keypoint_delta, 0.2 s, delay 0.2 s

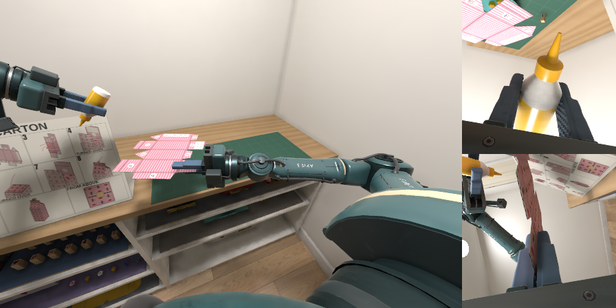R -136 260 301, -100 -1 0, -1 100 2, 0. L -348 140 398, 59 57 57, -63 -11 77, 35. Base. Camera 1250, 0 59 81, 100 0 0

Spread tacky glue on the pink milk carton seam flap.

R396453505524506398524497398 L492492496502508492501496501
